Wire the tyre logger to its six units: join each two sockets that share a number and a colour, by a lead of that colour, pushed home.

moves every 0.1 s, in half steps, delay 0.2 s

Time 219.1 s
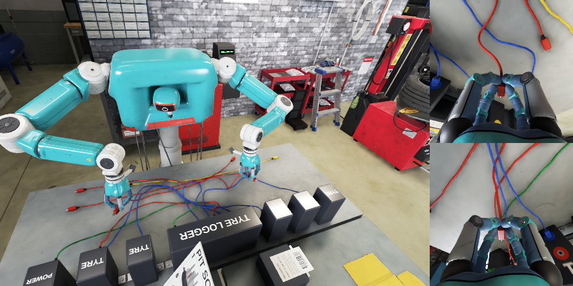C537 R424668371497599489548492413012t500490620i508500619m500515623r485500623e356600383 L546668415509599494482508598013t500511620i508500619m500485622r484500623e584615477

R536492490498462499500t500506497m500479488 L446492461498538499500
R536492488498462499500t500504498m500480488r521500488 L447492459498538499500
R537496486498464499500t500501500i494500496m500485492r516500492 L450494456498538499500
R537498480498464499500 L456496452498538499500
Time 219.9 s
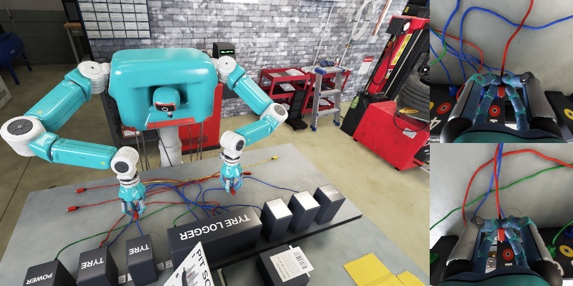C537 R440667364503599487586490450008t500494619i507500619m500515623r484500623e368599378 L526667395505599488537509593013t500511620i508500619m500485622r484500623e572615456

R510500474 L510500472
R507498481 L509498482
R504496489 L504498489
R502496494 L503498492
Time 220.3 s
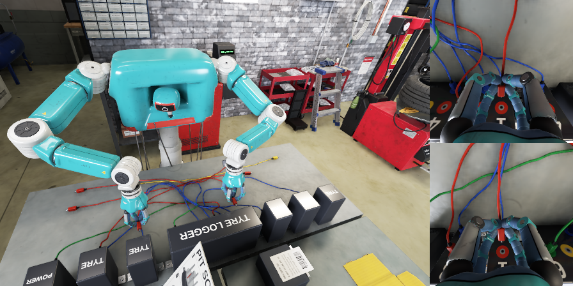C537 R444669356504599487589490455008t500494619i507500619m500515623r484500623e373599377 L528669386504599487543510590013t500511620i508500619m500485622r484500623e569614452

R501496498
R501498498 L500496500
hold
L499498502501500498500
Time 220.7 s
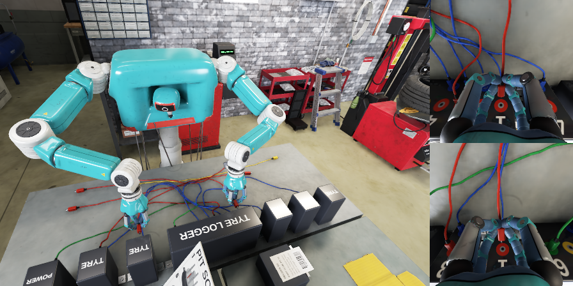C537 R444669354504599487589490455008t500494619i507500619m500515623r484500623e374599377 L529669384504599487543510590013t500511620i508500619m500485622r484500623e568614451

L499498502
hold
hold
hold
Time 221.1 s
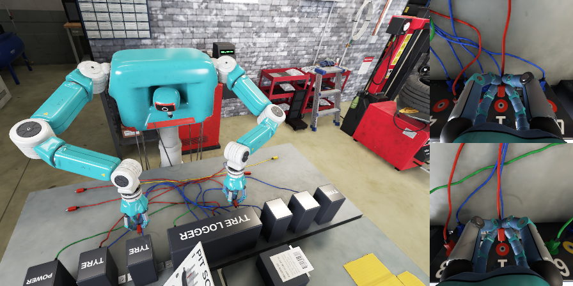C537 R445669354504599487589490455008t500494619i507500619m500515623r484500623e374600377 L529669384505599487543510590013t500511620i508500619m500485622r484500623e568614451

hold
R499496504
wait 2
R506498485506498502500 L503498486500496500500
R511498470509498503500 L509498469500492500500
R515498465512500502500 L509500463499490502500
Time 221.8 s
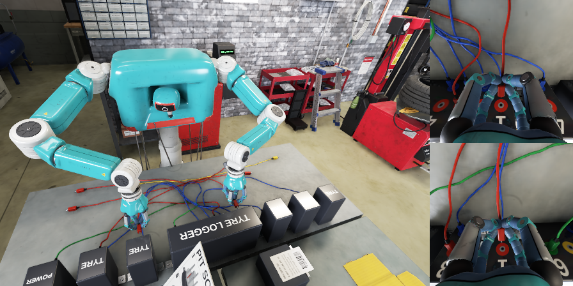C537 R445669354504599487589490455008t500494619i507500619m500515623r484500623e374600377 L529669384505599487543510590013t500511620i508500619m500485622r484500623e568614451

R514500469510502502500 L509500469500490500500
R508498477506500502500 L507498481
R505496487 L505496487498498499500
R503496491 L503496491
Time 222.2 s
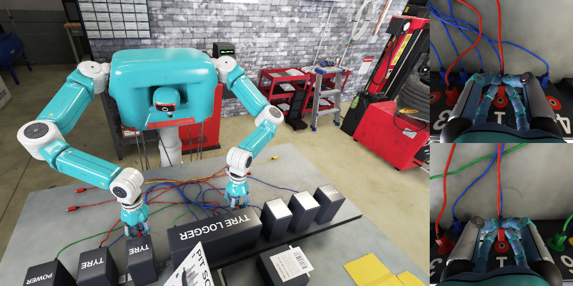C537 R447670347502600494589496455008t500494619i507500619m500515623r484500623e381600376 L531670377505599488537510592013t500511620i508500619m500485622r484500623e565613447

R503496492 L503496491
R503494492 L503496491
R503494492 L506496489i487500492
R503494492t500503499i492500495m500483491r519500490
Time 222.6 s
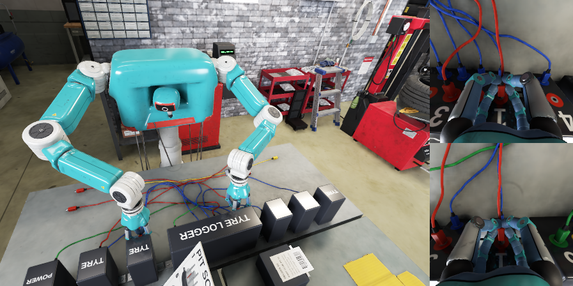C537 R448669344502600495589496455008t500494619i507500619m500515623r484500623e383600376 L531670375505599487536510593013t500511620i508500619m500485622r484500622e563613446

Rt500504498i490500494m500481490r521500489
Rt500506497i488500492m500479488r522500487
hold
R502494494496500499500t500507496i485500490m500477486r525500485 Lt500488493i482500489m500524485r526500484
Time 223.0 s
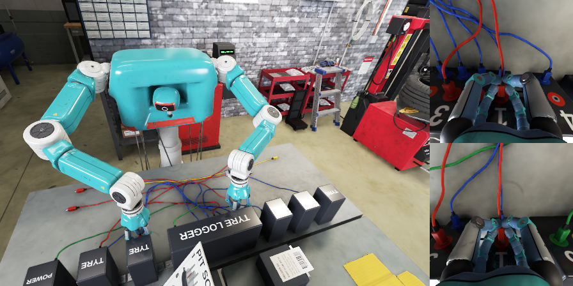C537 R448669344501600496589497455008t500493619i507500620m500515623r484500623e384600376 L531670374505599487537510593013t500511621i508500619m500485622r484500622e563612445

R503494491491500497500t500508495i484500489m500476485r526500484 L507496492496500499500t500478484i471500475m500536470r537500469
R503494486483500494500 L509494488494500498500t500474478i466500465m500541460r542500459
R505490481483500494500 L511494483491498497500t500474478i466500466
R508488473487502495500m500475484 L515494478489498496500t500475479i467500467m500541461r542500460
